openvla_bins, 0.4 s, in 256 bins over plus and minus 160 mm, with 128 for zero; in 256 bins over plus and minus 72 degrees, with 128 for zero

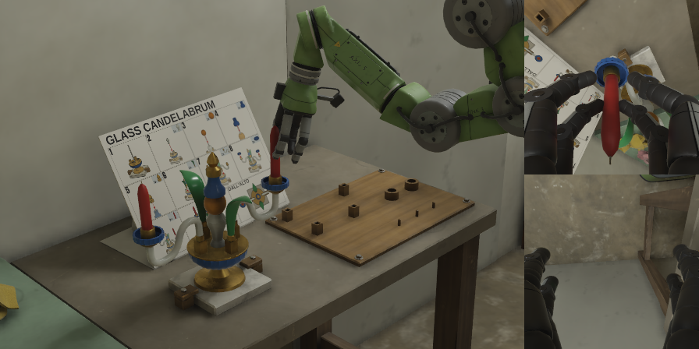R 625 -192 2176, 3 92 40, -77 28 -58, 126, tips 18 -74 147, 18 74 147, -18 74 147, -18 -74 147. L 46 -48 1757, -23 91 34, 13 38 -92, 32, tips 19 24 147, 18 -24 147, -18 -15 148, -18 15 148. Base. Camera 1692, -3 -92 -40

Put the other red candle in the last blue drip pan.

128 128 128 128 128 128 255 128 128 128 128 128 128 128 128 128 128 128 128 128 136 131 128 128 128 65 128 128 128 128 128 128 128 128 128 128 128 128 128 128 128
